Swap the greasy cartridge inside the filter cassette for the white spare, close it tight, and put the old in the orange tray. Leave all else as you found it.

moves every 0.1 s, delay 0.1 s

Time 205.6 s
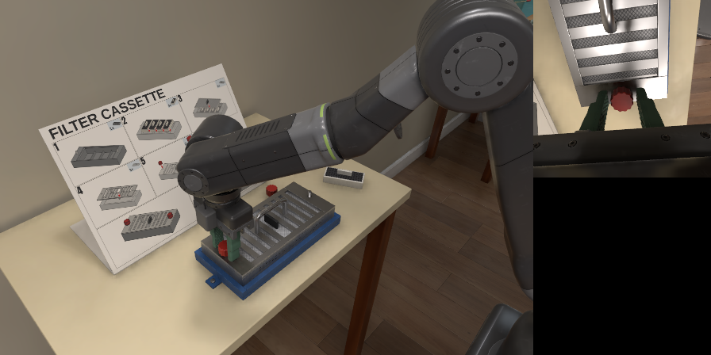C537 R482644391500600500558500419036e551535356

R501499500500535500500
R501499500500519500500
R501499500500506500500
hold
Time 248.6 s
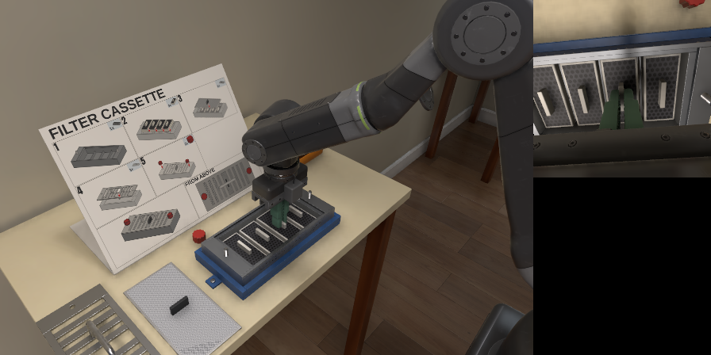C537 R508651416500600500571500570005e560532368

hold
R501500500501500500519
hold
hold
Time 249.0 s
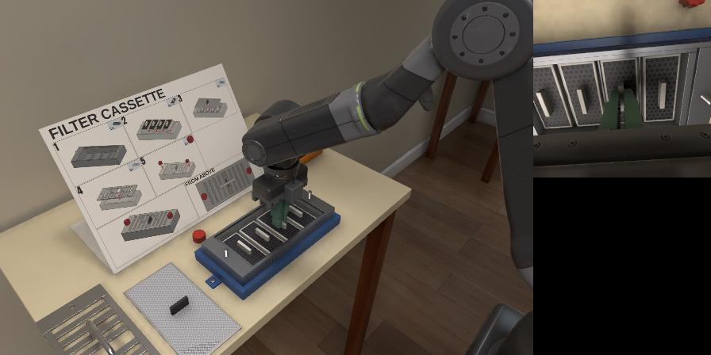C537 R508651416500600500571500570005e560532369

hold
hold
R501499499
hold
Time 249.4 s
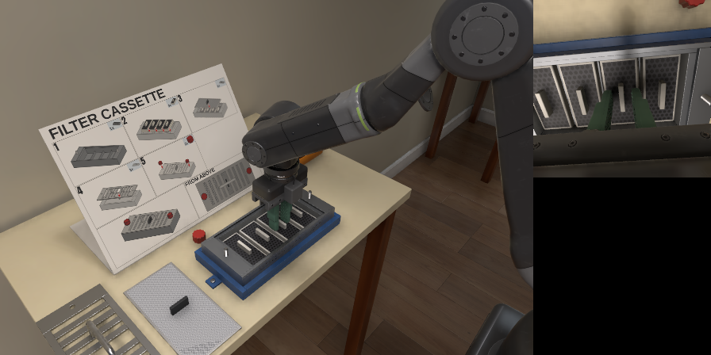C537 R508651416500600500571500570024e560533369

R501492499
R501482499
R494475493500507500500
R483474482500517500500
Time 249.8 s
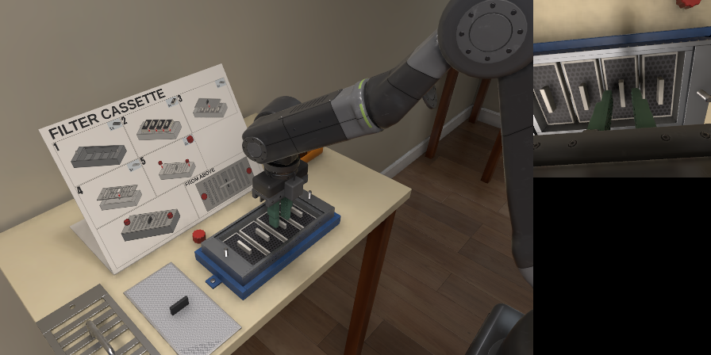C537 R508649416500600500571500570024e562531367

R472480471500527500500
R464488463500536500503
R460494459500540500500
R460496457500540501500
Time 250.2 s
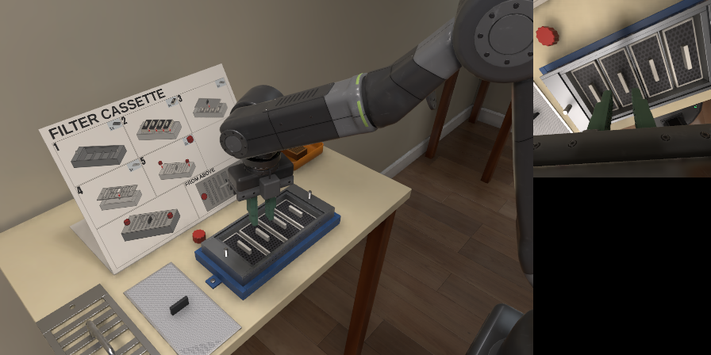C537 R496639404500600500593499537024e560530361

R461499458500540501500
R461502458499541501500
R461505459499540501500
R462508460500539501500
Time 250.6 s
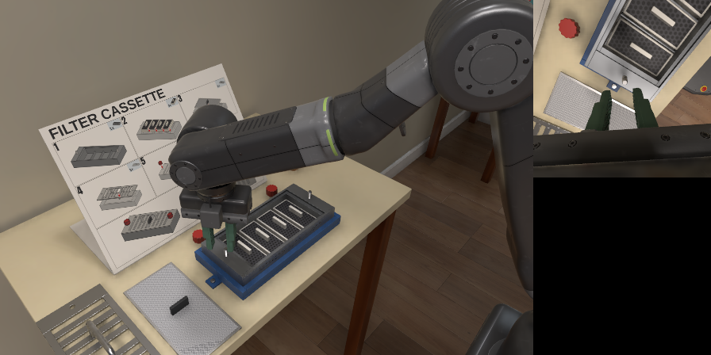C537 R478639386500600500597500476027e551534353

R468510466500533501500
R477510475499524501500
R487509486499515500500
R496508494500507500500
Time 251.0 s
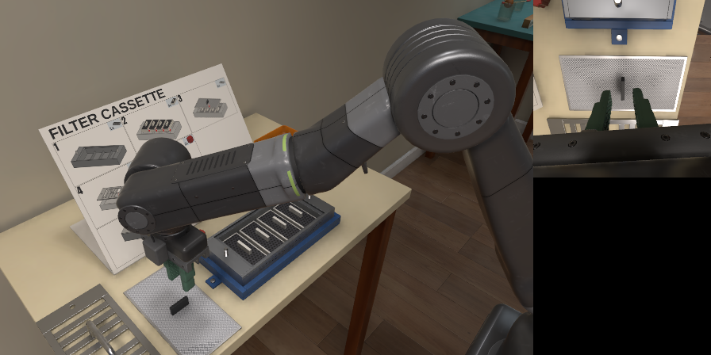C537 R463643371500600500574500433027e542541347

R500505498
hold
hold
hold
hold
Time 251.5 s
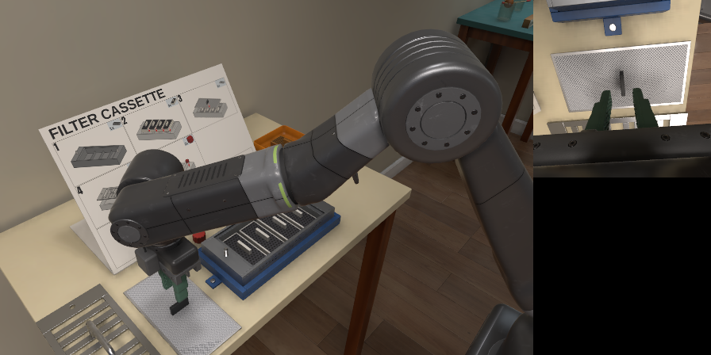C537 R462646369500600500570500428027e540543346

R502499501
hold
hold
R501500500500500500497
R502508500
